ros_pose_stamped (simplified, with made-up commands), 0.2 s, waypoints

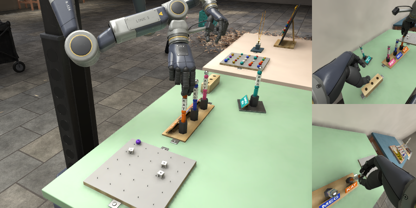R 522 -112 147, 0 0 -100, 61 -79 0, 12, tips 15 31 124, 24 59 125, 6 58 126, -10 43 56, -22 42 51. L 451 303 204, 1 -41 -91, -93 33 -15, 18, tips 15 -23 124, 15 -71 126, 6 -43 74, -10 -40 66, -21 -39 59. Base. Camera 824 -792 487, -45 76 -47, 86 51 0
right_pose: {position: {x: 0.5225, y: -0.1124, z: 0.1471}, orientation: {x: -0.947, y: -0.322, z: -0.001, w: 0.000}}
right_gripper: {position: 0.0123}
right_thumb: {thumb_x: 0.0153, thumb_y: 0.0310, thumb_z: 0.1241}
right_index: {index_x: 0.0237, index_y: 0.0590, index_z: 0.1253}
right_middle: {middle_x: 0.0063, middle_y: 0.0576, middle_z: 0.1255}
right_ring: {ring_x: -0.0104, ring_y: 0.0425, ring_z: 0.0557}
right_little: {little_x: -0.0219, little_y: 0.0418, little_z: 0.0508}
left_pose: {position: {x: 0.4509, y: 0.3027, z: 0.2042}, orientation: {x: 0.554, y: -0.805, z: 0.176, w: 0.117}}
left_gripper: {position: 0.0185}
left_thumb: {thumb_x: 0.0152, thumb_y: -0.0234, thumb_z: 0.1242}
left_index: {index_x: 0.0153, index_y: -0.0705, index_z: 0.1256}
left_middle: {middle_x: 0.0063, middle_y: -0.0432, middle_z: 0.0741}
left_ring: {ring_x: -0.0098, ring_y: -0.0400, ring_z: 0.0662}
left_little: {little_x: -0.0211, little_y: -0.0388, little_z: 0.0595}
base: {forward: 0.0000, left: 0.0000, turn_left: 0.000}

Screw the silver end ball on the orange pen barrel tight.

right_pose: {position: {x: 0.5225, y: -0.1133, z: 0.1470}, orientation: {x: -0.865, y: -0.501, z: 0.000, w: 0.000}}
right_gripper: {position: 0.0208}
right_thumb: {thumb_x: 0.0154, thumb_y: 0.0283, thumb_z: 0.1241}
right_index: {index_x: 0.0237, index_y: 0.0635, index_z: 0.1253}
right_middle: {middle_x: 0.0063, middle_y: 0.0650, middle_z: 0.1255}
right_ring: {ring_x: -0.0104, ring_y: 0.0410, ring_z: 0.0597}
right_little: {little_x: -0.0214, little_y: 0.0398, little_z: 0.0528}
left_pose: {position: {x: 0.4510, y: 0.3024, z: 0.2045}, orientation: {x: 0.554, y: -0.806, z: 0.175, w: 0.117}}
left_gripper: {position: 0.0181}
left_thumb: {thumb_x: 0.0151, thumb_y: -0.0230, thumb_z: 0.1241}
left_index: {index_x: 0.0149, index_y: -0.0699, index_z: 0.1248}
left_middle: {middle_x: 0.0063, middle_y: -0.0433, middle_z: 0.0743}
left_ring: {ring_x: -0.0099, ring_y: -0.0400, ring_z: 0.0659}
left_little: {little_x: -0.0208, little_y: -0.0388, little_z: 0.0595}
base: {forward: 0.0001, left: 0.0000, turn_left: 0.000}
